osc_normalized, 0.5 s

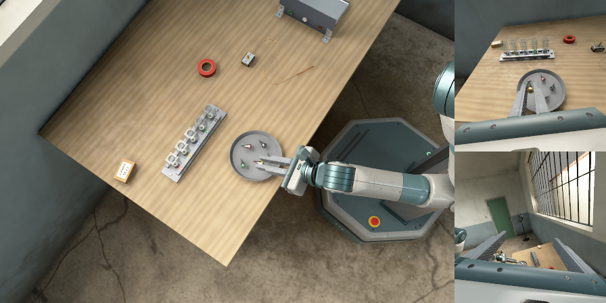R 600 -97 1379, 3 100 -7, 94 -5 -35, 128. L 344 463 876, 74 23 -63, 29 -96 0, 17. Camera 159 733 2035, 24 -19 -95, -74 -67 -5

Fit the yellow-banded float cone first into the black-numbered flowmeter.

[0.000, 0.000, 0.000, 0.000, 0.000, 0.000, -1.00, 0.044, -0.009, 0.074, 0.088, 0.100, -0.148, 1.00]
